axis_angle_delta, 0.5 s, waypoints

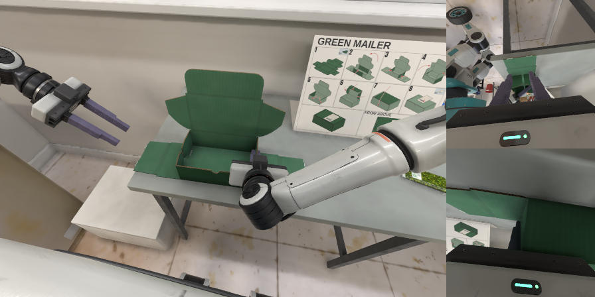R 502 -10 24, 85 5 -52, -6 100 0, 3. L 438 381 97, 4 -71 -70, 100 7 -1, 46. Base. Head 12 50. Camera 145 16 463, 63 13 -77, 21 -98 0

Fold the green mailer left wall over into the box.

right position: 0.0 -0.3 0.0; rotation: 1.00 0.06 0.00 5.8; gripper: 0.0
left position: 0.5 -0.3 -4.5; rotation: 0.09 -0.07 -0.99 0.9; gripper: 5.4
base: 0.0 0.0 0.0
